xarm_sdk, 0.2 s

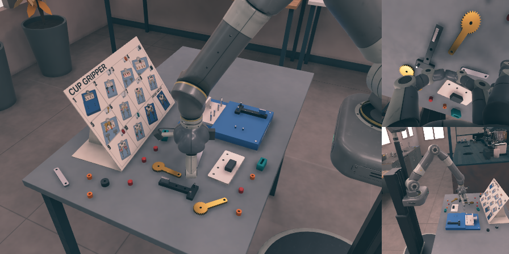R 519 185 45, 0 0 -100, 42 -91 0, 0, tips 0 -12 158, 30 123 158, 0 8 160, -30 123 158. Base. Camera 228 822 750, 33 -72 -61, -91 -42 0
arm.set_servo_cartesian([518.9, 185.2, 45.1, -180.0, 0.1, 24.6])
arm.set_gripper_position(0)
arm.move_thumb(0.0, -12.0, 158.2)
arm.move_index(30.3, 123.0, 158.3)
arm.move_middle(0.0, 7.6, 159.9)
arm.move_ring(-30.3, 123.3, 158.2)
base.move(0.0, 0.0, 0.0)

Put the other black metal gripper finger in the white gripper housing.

arm.set_servo_cartesian([519.5, 188.9, 52.9, -180.0, 0.1, 23.1])
arm.set_gripper_position(15)
arm.move_thumb(0.0, -17.0, 158.2)
arm.move_index(30.3, 123.0, 159.3)
arm.move_middle(0.0, 13.6, 159.9)
arm.move_ring(-30.3, 122.3, 158.2)
